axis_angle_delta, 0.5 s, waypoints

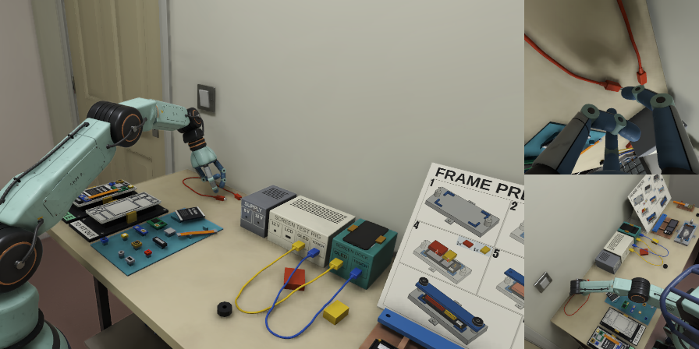R 630 174 47, 18 -39 -90, 39 -82 43, 36, tips 0 28 102, 21 13 146, -22 12 146. Base. Camera -98 -731 565, 68 64 -37, 70 -71 6

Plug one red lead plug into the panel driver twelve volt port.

position: 0.5 0.4 -3.5; rotation: 0.00 0.01 1.00 2.5; gripper: 3.6; thumb: 0.0 0.0 0.0; index: 0.0 0.0 0.0; middle: 0.0 0.0 0.0
base: 0.0 0.0 0.0
